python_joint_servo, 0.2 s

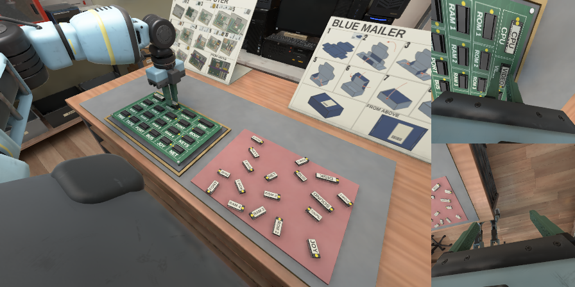R joints 152 57 -86 102 -65 115 -128, 436 -317 283, 0 0 -100, 0 -100 0, 110. L joints 139 69 -113 84 97 -86 103, 517 512 53, 0 0 -100, 100 1 0, 15. Torso joints 369. Base. Head 39 46. Camera 190 51 411, 53 44 -73, 63 -77 0
right.servo_j([2.645, 0.994, -1.504, 1.789, -1.130, 2.008, -2.237])
right.gripper.move(0.110)
left.servo_j([2.435, 1.203, -1.974, 1.460, 1.701, -1.505, 1.805])
left.gripper.move(0.015)
torso.move(0.369)
base.move(0.000, 0.000, 0.000)
head.move(0.686, 0.811)

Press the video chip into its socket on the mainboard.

right.servo_j([2.644, 0.993, -1.504, 1.787, -1.130, 2.008, -2.237])
left.servo_j([2.411, 1.203, -1.975, 1.460, 1.696, -1.480, 1.805])
left.gripper.move(0.009)
head.move(0.684, 0.811)
